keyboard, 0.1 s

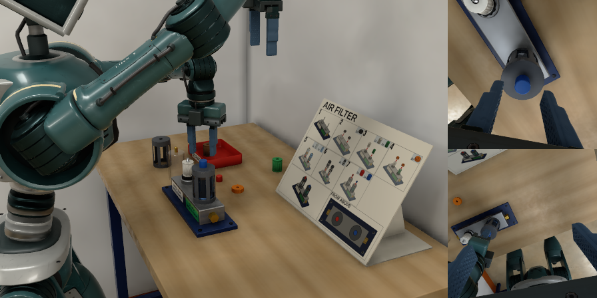R 79 197 1114, 0 100 0, 22 0 -98, 110. L -60 480 1241, 0 100 0, 94 0 -35, 44. Base. Camera 674, -1 36 93, 100 1 0

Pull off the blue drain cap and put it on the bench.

L> f9 x10
